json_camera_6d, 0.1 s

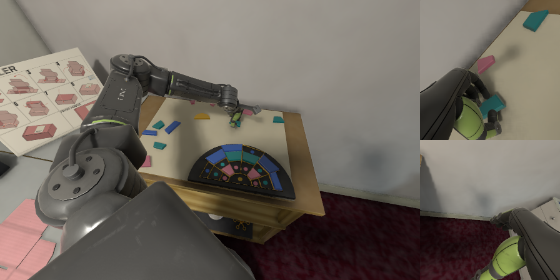R 495 83 298, 0 66 75, 70 -54 47, 96, tips 15 -12 123, 21 106 124, 4 106 125, -13 107 122, -28 104 102. L 120 -78 750, 0 66 75, -46 67 -58, 11, tips 17 -28 107, 18 -64 108, 7 -44 68, -10 -40 60, -21 -40 54. Base. Head 44 49. Camera 536, 0 -66 -75
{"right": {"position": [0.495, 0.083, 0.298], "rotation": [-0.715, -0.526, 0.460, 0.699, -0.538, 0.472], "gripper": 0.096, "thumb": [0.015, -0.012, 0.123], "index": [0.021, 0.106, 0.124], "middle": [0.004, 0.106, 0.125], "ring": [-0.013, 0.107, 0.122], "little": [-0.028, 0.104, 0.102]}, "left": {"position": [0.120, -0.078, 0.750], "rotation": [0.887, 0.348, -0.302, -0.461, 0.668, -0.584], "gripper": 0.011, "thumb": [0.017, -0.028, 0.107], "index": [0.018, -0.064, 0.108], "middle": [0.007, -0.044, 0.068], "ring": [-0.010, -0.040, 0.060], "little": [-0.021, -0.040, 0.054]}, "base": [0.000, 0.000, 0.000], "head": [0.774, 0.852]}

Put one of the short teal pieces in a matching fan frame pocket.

{"right": {"position": [0.495, 0.083, 0.298], "rotation": [-0.716, -0.526, 0.459, 0.699, -0.539, 0.471], "gripper": 0.096, "thumb": [0.015, -0.012, 0.123], "index": [0.021, 0.106, 0.124], "middle": [0.004, 0.106, 0.125], "ring": [-0.013, 0.107, 0.122], "little": [-0.028, 0.104, 0.102]}, "left": {"position": [0.119, -0.085, 0.736], "rotation": [0.875, 0.368, -0.315, -0.484, 0.663, -0.571], "gripper": 0.000, "thumb": [0.017, -0.033, 0.105], "index": [0.019, -0.057, 0.105], "middle": [0.007, -0.044, 0.065], "ring": [-0.010, -0.041, 0.057], "little": [-0.021, -0.040, 0.052]}, "base": [0.000, 0.000, 0.000], "head": [0.773, 0.852]}
